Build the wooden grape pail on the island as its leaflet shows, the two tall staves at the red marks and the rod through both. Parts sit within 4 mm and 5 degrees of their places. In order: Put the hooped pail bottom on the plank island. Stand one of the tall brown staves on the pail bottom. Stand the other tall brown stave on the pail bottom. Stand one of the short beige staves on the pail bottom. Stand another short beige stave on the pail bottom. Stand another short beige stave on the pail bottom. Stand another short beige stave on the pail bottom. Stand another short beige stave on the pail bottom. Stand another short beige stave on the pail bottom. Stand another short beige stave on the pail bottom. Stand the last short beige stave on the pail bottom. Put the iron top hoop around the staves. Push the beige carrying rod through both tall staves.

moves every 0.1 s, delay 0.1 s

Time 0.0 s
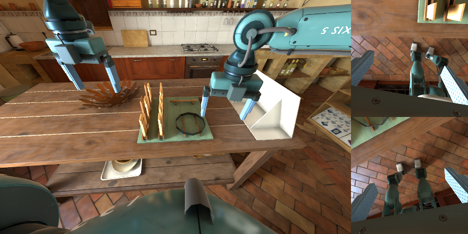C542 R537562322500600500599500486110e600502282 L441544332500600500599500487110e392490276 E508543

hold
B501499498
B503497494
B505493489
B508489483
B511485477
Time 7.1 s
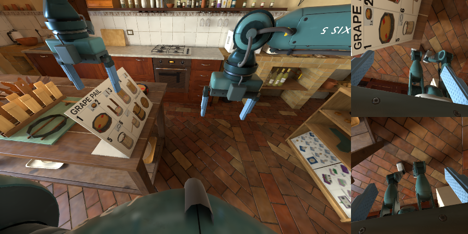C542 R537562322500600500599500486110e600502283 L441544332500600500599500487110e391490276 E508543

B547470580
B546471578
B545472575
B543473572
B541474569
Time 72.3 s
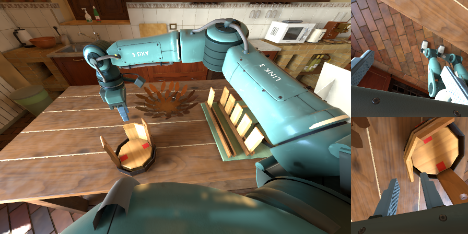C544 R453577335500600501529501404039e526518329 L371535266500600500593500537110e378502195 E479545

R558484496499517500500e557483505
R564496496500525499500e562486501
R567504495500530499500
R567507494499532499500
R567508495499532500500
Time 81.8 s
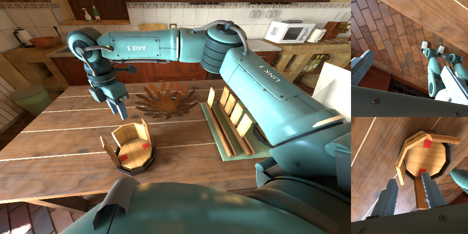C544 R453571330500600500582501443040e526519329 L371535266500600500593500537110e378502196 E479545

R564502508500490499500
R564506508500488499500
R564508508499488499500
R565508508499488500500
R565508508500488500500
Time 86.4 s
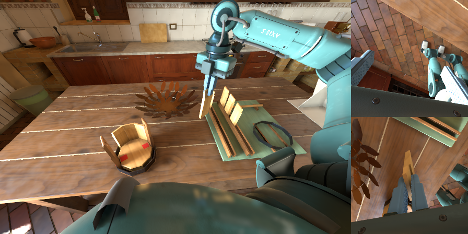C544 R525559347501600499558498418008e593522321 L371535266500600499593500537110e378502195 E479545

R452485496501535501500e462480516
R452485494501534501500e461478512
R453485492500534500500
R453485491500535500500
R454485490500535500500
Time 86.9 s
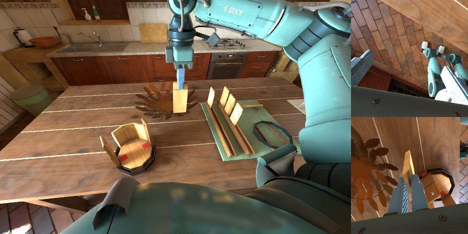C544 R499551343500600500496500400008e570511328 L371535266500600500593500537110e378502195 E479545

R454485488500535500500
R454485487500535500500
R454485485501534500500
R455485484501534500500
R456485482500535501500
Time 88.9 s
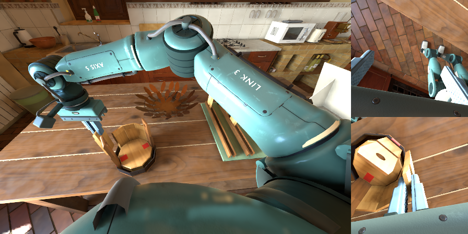C544 R431584318500600500400500501008e505516317 L371535266500600500593500537110e378502195 E479545

hold
hold
R506500500501500500500
R512502501
R513503501501500501500
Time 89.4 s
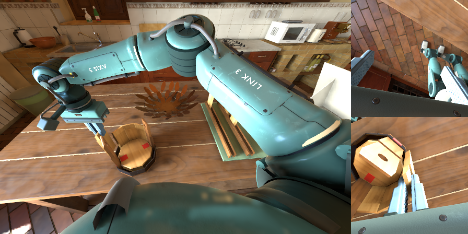C544 R433585318500600501400500501008e507515317 L371536266500600500593500537110e378502195 E479545

R511505500
R506507500
R502509500
R500512500
R500514500
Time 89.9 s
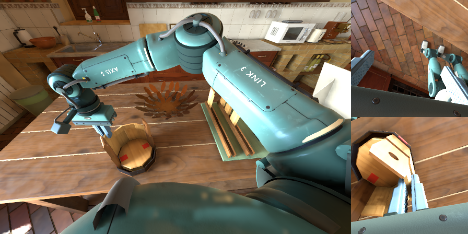C544 R437589318499600501400499501008e510516320 L371536266500600500593500537110e378502195 E479545

R500515500
R500514500
R500511500
R500508500
hold
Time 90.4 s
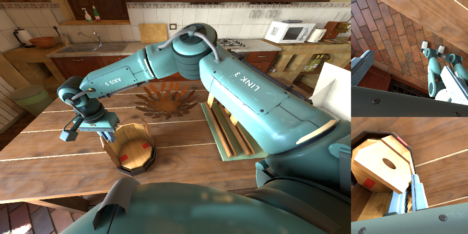C544 R437596318499600501400499501008e509519321 L371536266500600500593500537110e378502195 E479545

hold
R500500500500500500516
R500499500
R500498500
R500495500501500500518
R500487500
R501478501
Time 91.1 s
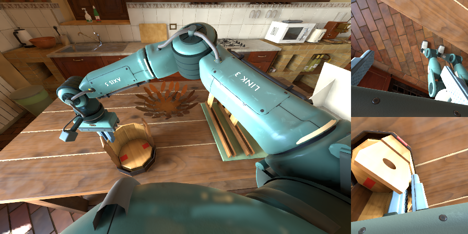C544 R437593318499600502400499501016e510518320 L371536266500600500593500537110e378502195 E479545

R505471507
R511468515499500500515
R522478530
R531490543500499500500
R537498550e533498514
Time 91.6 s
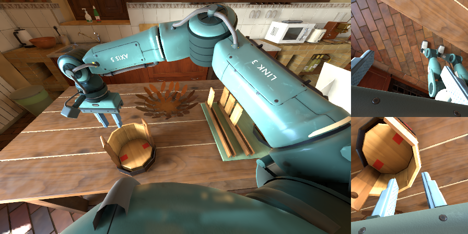C544 R446581330499600502400499501040e520512324 L371536266500600500593500537110e378502196 E479545

R539501551500499500500
R540502550500499500500
R543502548500498499500
R546502545
R548502541500499500500
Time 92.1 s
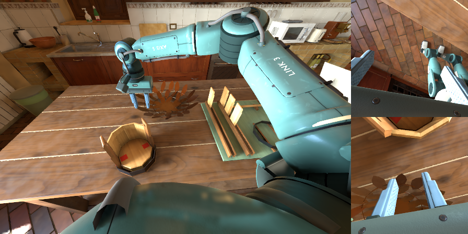C544 R469581357500600501400500498040e539514331 L371535266500600500593500537110e378502195 E479545

R551501538500499500500
R553500537500498500500
R554500535
R555500533500499499500
R556500530500499499500e531502497
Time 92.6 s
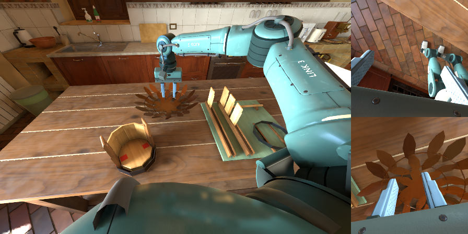C544 R495582374499600501400499496040e555517332 L371535266500600500593500537110e378502195 E479545

R557500529500498500500e530502496
R557500528
R558500528500499499500
R558500527500499499500
R557500527500499500500
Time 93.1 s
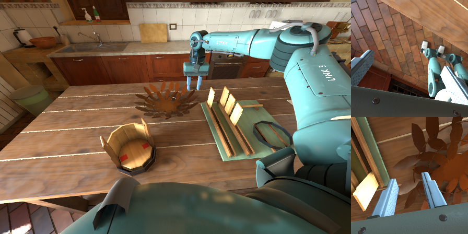C544 R530582391500600500400500493040e573520330 L371535266500600500593500537110e378502195 E479545

R556500526500499500500
R552501525
R539503519
R526505512
R512503506501500499500
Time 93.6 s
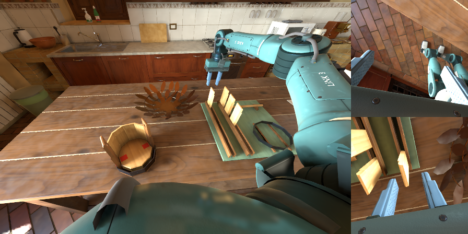C544 R554583402500600499400500492040e575525330 L371535266500600500593500537110e378502195 E479545

R503501502
hold
R500500500
R500502500500500500492
R499512500
R497523500500499500489
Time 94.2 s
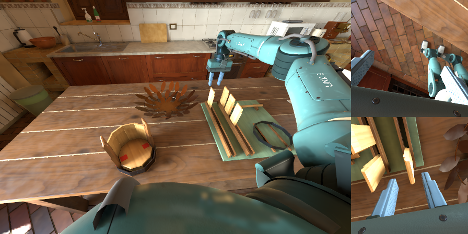C544 R555584403500600500400500492033e575526331 L371535266500600500593500537110e378502195 E479545

R498527500
R499524500501500500474
R500514500
R500505500
hold
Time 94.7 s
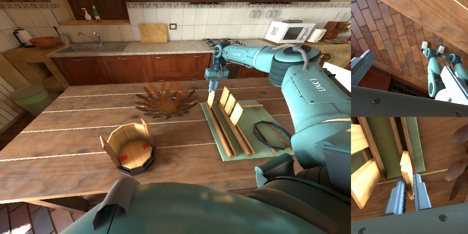C544 R554595403501600501400501491009e576530331 L371535266500600500593500537110e378502195 E479545

R499499500
R500490500
R500478500
R500461500
R499448499e495475498
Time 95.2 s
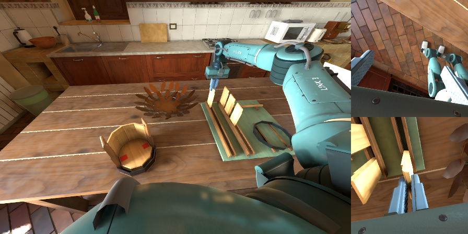C544 R554590403501600501400501491008e576528331 L371535266500600499593500537110e378502195 E479545

R496441495
R491442489
R481452477
R470464466499501500500
R464479458
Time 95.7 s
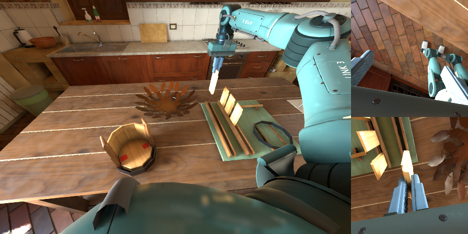C544 R548560396500600501400501491008e578512326 L371535266500600499593500537110e378502195 E479545

R460491454499502500500
R460500453499502500500
R459505453499502500500e504492494
R459507453499502501500e499490496
R458508452499502501500e495493499
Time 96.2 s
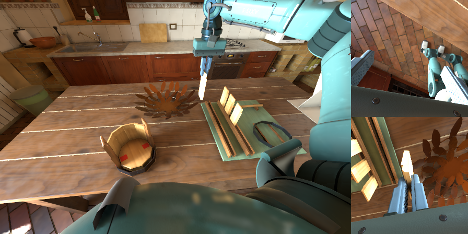C544 R526557371501600501400501495008e583507322 L371535266500600499593500537110e378502195 E479545

R458509452499502501500e490494502
R459509453499502500500
R459508453499502500500
R458508453
R458508453499502501500
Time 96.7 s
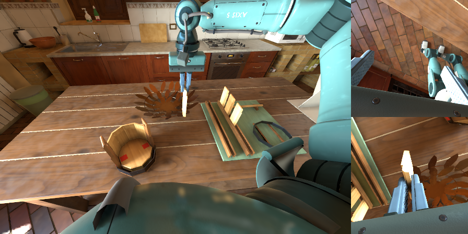C544 R504561346501600501400501498008e574503323 L371535266500600499593500537110e378502195 E479545

R459509453e467487502
R460513454
R463519457500501500500
R471531467
R481539479
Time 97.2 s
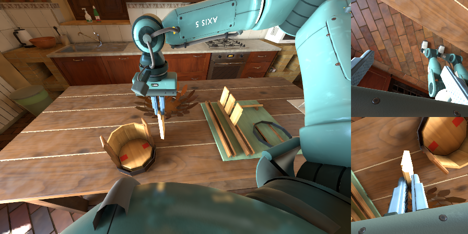C544 R483569322501600501400501501008e554499325 L371535266500600500593500537110e378502196 E479545

R491536490
R498527498
R500515500
hold
hold
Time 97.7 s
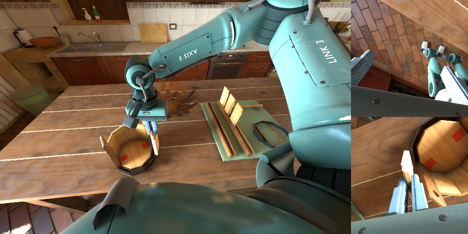C544 R479583318500600500400500501008e550504327 L371535266500600500593500537110e378502195 E479545

hold
R494502500500501500500
R488504500
R487505500
R489506500
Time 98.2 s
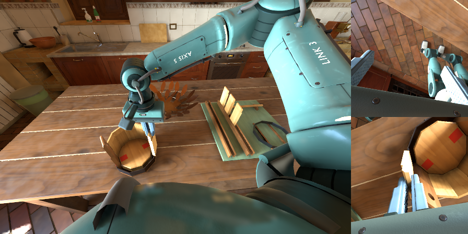C544 R476585318500600500400500502008e546504328 L371535266500600500593500537110e378502195 E479545

R494508501
R498510500
R500512500
R500514500
R500515500
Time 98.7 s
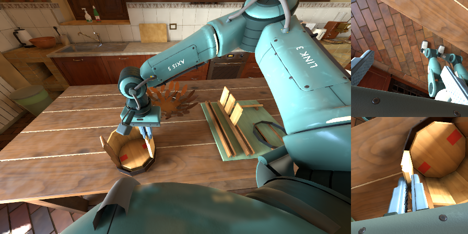C544 R474590318500600500400500501008e543507328 L371535266500600500593500537110e378502195 E479545

R500514500
R500511500
R500507500
R500504500
hold
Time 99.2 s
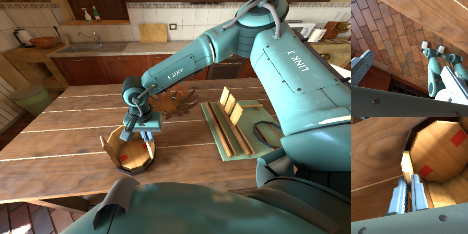C544 R474595318500600501400500501008e541510330 L371535266500600500593500537110e378502196 E479545

hold
R500503500500500500516
R500502500
R500500500
R500495500500500501505
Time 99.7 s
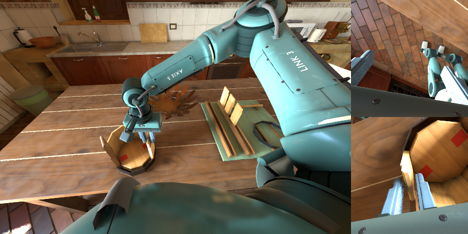C544 R474596318500600501400500501024e541510329 L371535266500600500593500537110e378502195 E479545

R500486500
R501475501500500500500
R503460501e512479492
R509451501500500500514
R526456503
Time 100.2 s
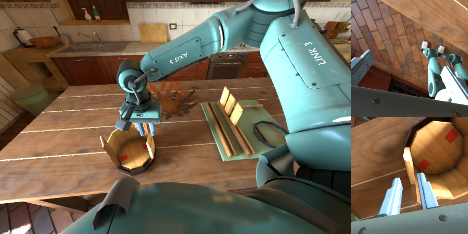C544 R476579318500600501400500501035e547502326 L371535266500600500593500537110e378502195 E479545

R545469506
R558484508500499499500
R564496508500498499500
R566504509499498500500
R566508511499498500500e568522479
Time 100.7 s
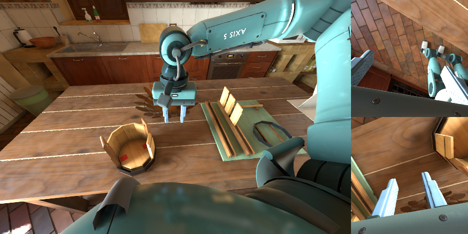C544 R502571321499600501400499500040e573501323 L371535266500600500593500537110e378502195 E479545

R565509516500498499500e561526475
R563509520500498499500e557530471
R562510524500498499500
R560510529500498499500
R558509534500498499500
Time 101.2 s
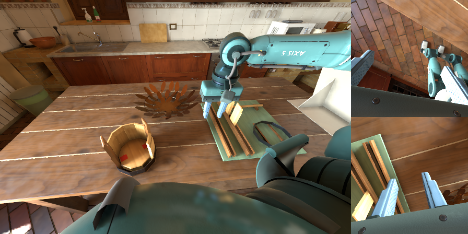C544 R536575332499600500400499496040e606517308 L371535266500600500593500537110e378502195 E479545

R556509538500498499500
R553509541500498499500
R552509543
R550509544500499499500
R547510541
